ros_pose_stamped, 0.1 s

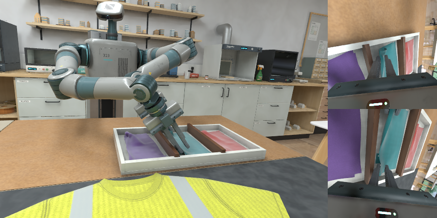R 794 38 45, 13 57 -81, 18 79 59, 18. L 622 76 48, 13 57 -81, 18 79 59, 18. Base. Camera 1335 -382 343, -83 51 -23, 51 86 6
right_pose: {position: {x: 0.7940, y: 0.0381, z: 0.0446}, orientation: {x: 0.106, y: 0.945, z: 0.307, w: 0.034}}
right_gripper: {position: 0.0179}
left_pose: {position: {x: 0.6221, y: 0.0763, z: 0.0483}, orientation: {x: 0.105, y: 0.945, z: 0.307, w: 0.034}}
left_gripper: {position: 0.0176}
base: {forward: 0.0000, left: 0.0000, turn_left: 0.000}

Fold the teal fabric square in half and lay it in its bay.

right_pose: {position: {x: 0.7929, y: 0.0340, z: 0.0514}, orientation: {x: 0.107, y: 0.945, z: 0.307, w: 0.034}}
left_pose: {position: {x: 0.6216, y: 0.0726, z: 0.0543}, orientation: {x: 0.105, y: 0.945, z: 0.307, w: 0.034}}
base: {forward: 0.0001, left: -0.0001, turn_left: 0.000}
